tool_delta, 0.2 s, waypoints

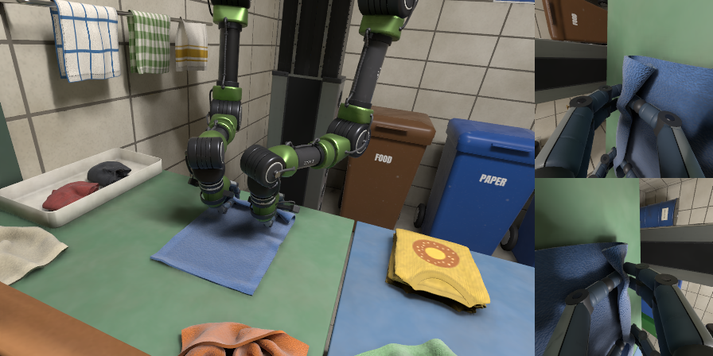R -68 443 780, 30 59 76, 21 -81 55, 0, tips 0 -9 145, 12 7 147, -12 7 149. L 61 444 730, 29 59 75, -21 81 -55, 0, tips 0 9 146, 12 -7 148, -12 -9 149. Base. Camera 1273, 4 43 90, 100 -8 0

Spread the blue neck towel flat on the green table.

R500499500t500511495i500490495m500488494 L500501500500500500500t500487494i500511495m500513494 B500500500
